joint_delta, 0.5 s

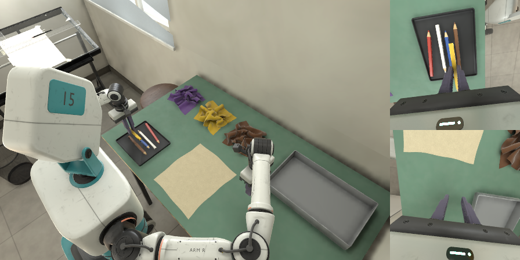R joints 103 51 -96 88 -82 94 -53, 505 -303 132, 0 0 -100, 100 1 0, 40. L joints 30 68 -18 124 81 -112 -48, 350 355 69, 0 0 -100, -100 -1 0, 12. Torso joints 274. Base. Camera 82 -532 1025, 40 52 -76, 74 -67 -7

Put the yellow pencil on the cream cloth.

L682377322449465463582498 B500500500
